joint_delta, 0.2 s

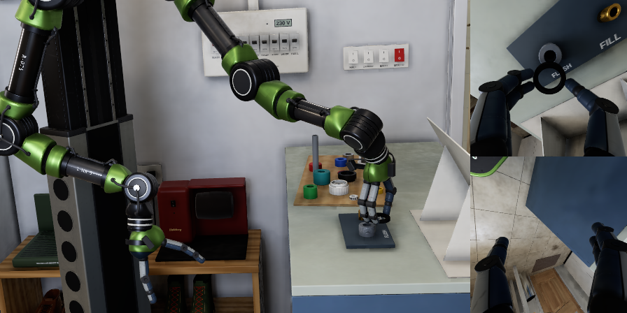R joints -25 -31 103 -17 -74 -21, 295 -146 834, 47 28 -83, 42 76 50, 126, tips 0 -75 146, 12 74 147, -12 74 147. L joints -11 39 41 -40 -83 -83, 682 177 954, 0 0 -100, 17 99 0, 48, tips 0 35 145, 12 -31 147, -12 -30 147. Torso joints 796. Base. Camera 1244 -1194 1500, -56 79 -26, 82 57 -5

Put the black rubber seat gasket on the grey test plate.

Rt500500500i500500500m500500500 L478473533457475516497t500498500i500501500m500502500 B500500500
